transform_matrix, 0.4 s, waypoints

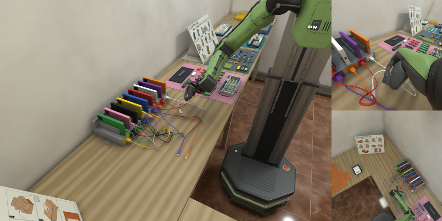R 266 -504 90, 18 -42 -89, -92 -40 1, 0, tips 18 38 106, 19 50 107, 7 45 63, -10 43 55. Base. Camera 1167 -134 789, -68 -37 -63, -46 89 -2
matrix: 0.360 -0.915 0.180 0.266 -0.813 -0.402 -0.421 -0.504 0.458 0.005 -0.889 0.090; gripper: 0.000; thumb: 0.018 0.038 0.106; index: 0.019 0.050 0.107; middle: 0.007 0.045 0.063; ring: -0.010 0.043 0.055
base: 0.000 0.000 0.000

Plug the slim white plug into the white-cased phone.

matrix: 0.359 -0.915 0.182 0.266 -0.814 -0.403 -0.418 -0.503 0.456 0.002 -0.890 0.091; thumb: 0.019 0.049 0.100; index: 0.022 0.040 0.100; middle: 0.006 0.045 0.063; ring: -0.011 0.043 0.056
